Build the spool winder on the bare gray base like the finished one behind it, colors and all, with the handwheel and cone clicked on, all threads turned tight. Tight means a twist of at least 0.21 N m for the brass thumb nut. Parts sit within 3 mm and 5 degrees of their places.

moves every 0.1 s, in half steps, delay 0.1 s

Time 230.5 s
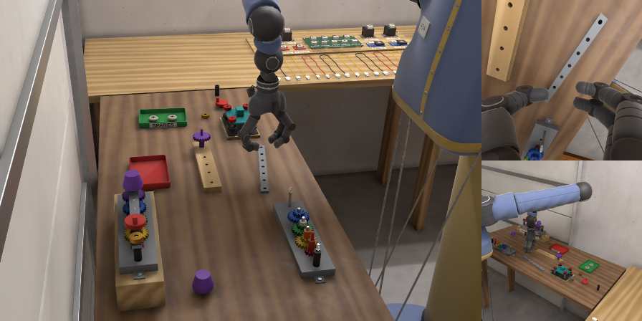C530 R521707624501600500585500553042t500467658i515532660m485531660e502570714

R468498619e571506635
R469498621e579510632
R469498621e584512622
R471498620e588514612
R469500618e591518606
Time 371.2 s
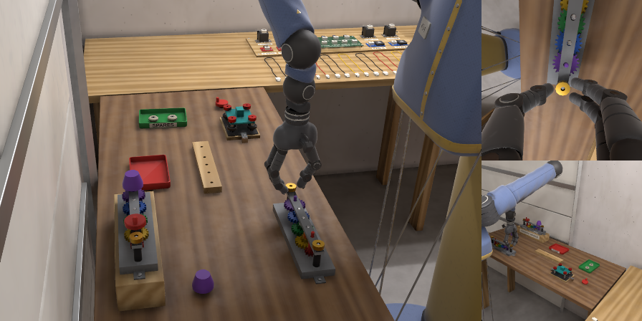C530 R539707575500600500404500473029t500474677i515525679m485525678e500548646

R502502499500510500500t500507500i500494500m500495500
R502502499500514500500t500504499i500494499m500494499
R502500499500526500500t500501499i500499500m500495500
R502500496501556502500m500495500e493514507
R502500496501584502500t500503499i500498499m500501500
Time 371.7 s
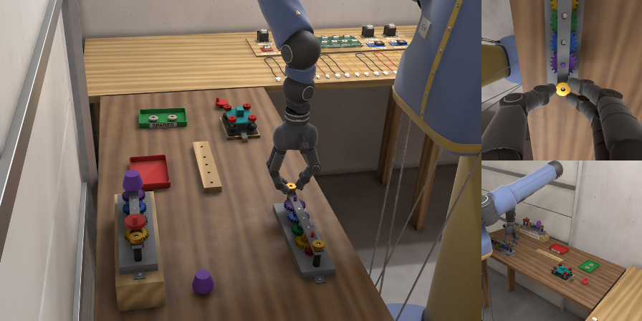C530 R539708575500600500401500490017t500479677i515519679m485517678e499549647

R502498496500594500500t500507498i500496499m500499499e491520515
R501498497498596501500t500511497i500493498m500495498
R501498497498596501500t500513495i500492497m500493497
R501498497500596500500e493522514
R499498498500596500500
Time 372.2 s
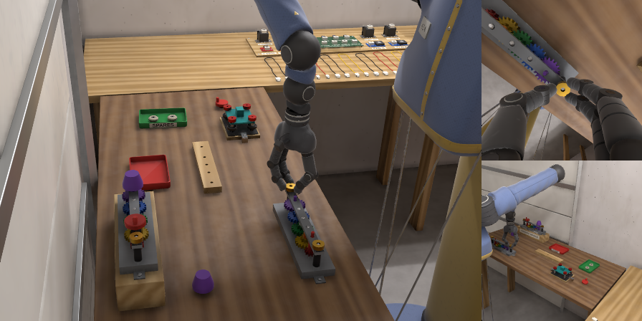C530 R539708575500600499423500564016t500480677i515518678m485517678e497555650

R499498498501596502500t500511496
R499498498501596502500e492522513
R499498498501596502500
R498498501500596500500e495518515
R498498501500596500500
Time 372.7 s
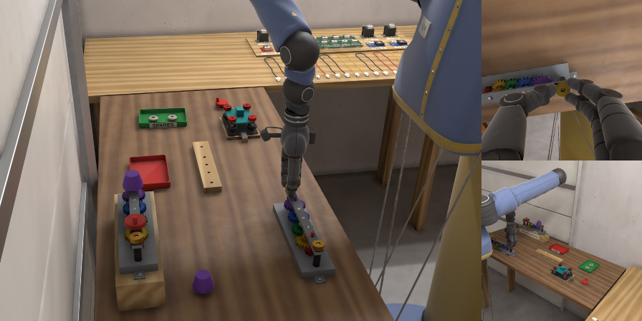C530 R538708574500600500512500599015t500480677i515518678m485517677e495560652

R498498501501596502500
R499498503501596502500
R499498503499596503500e494520516
R499498503501596502500
R501498502500596500500e495520515
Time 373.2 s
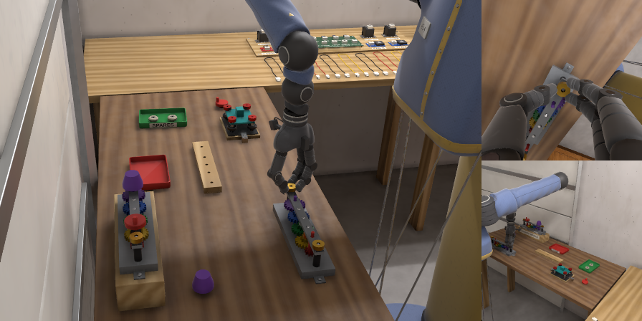C530 R537708574500600500585500552015t500480677i515518678m485517678e494566656

R502498503500596500500
R502498503501596502500
R502498503501596502500e497520509
R504498502500596500500
R504498502500596500500e497520514
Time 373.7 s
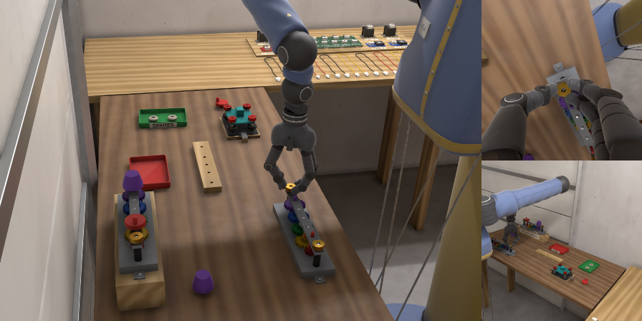C530 R537708575500600500596500473015t500481677i515518678m485518678e493571659

R504498502500596500500
R506498501501596502500e497518507
R506498501501596502500
R506498501500596500500e497518514
R504498499500594500500
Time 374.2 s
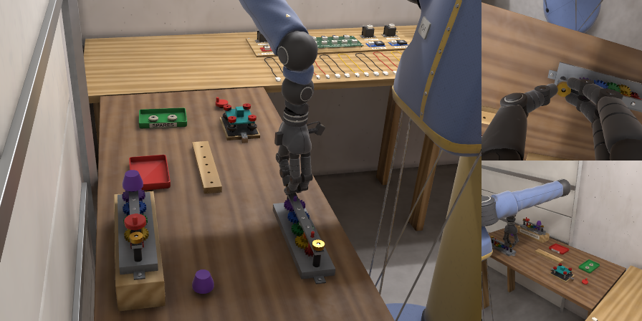C530 R538708576500600500530500405015t500481677i515519678m485518678e492576661

R506498498501594502500m500492497
R506498498501596502500e497520507
R503498498498596501500
R503498498500578500500e498514511
R503498498500540500500
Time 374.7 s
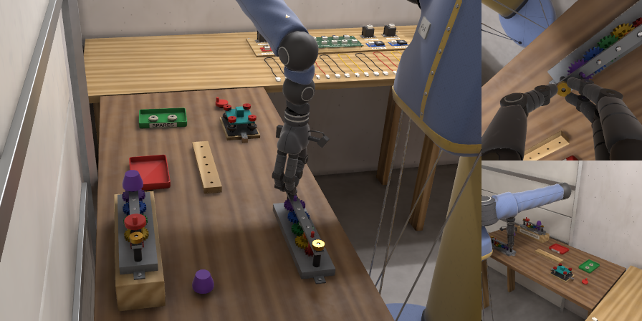C530 R538708576500600500445500416015t500481677i515519678m485518677e491581663

hold
R502498499t500508497i500493498m500493498
R502498499500500500500t500507498i500494499m500494499
Rt500504499i500497499m500497499
R502496499501498502500t500501500i500499500m500499500
R502494499501494502500t500499500i500501500m500501500
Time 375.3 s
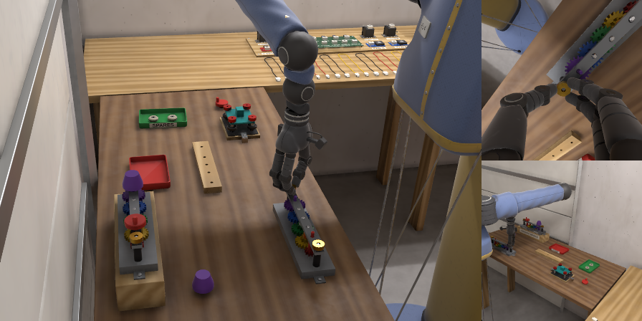C530 R538708575500600499437500423015t500481677i515519678m485518678e491582663

R502496499500490500500t500498500i500503500m500503500
R502496499500474500500t500497499i500504499m500504499
R502496499502440499500t500494499i500505499m500506499e501488502
R502498499502414499500i500505499m500504500
R501498497500404500500t500497500i500502500e503484498
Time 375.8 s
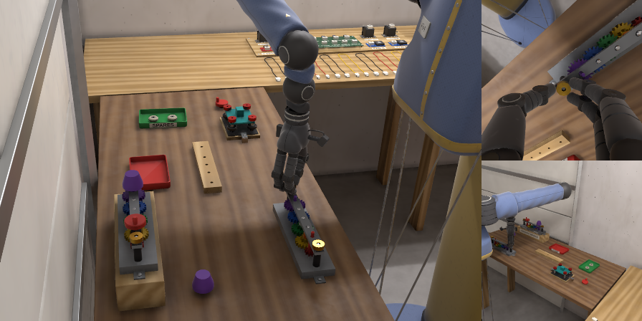C530 R538708576500600500458500409023t500477677i515523678m485522677e491580663

R499498498500404500500m500501501
R500498500500404500500
R502498499500404500500e503484498
R501498497500404500500
R499498496500402500500
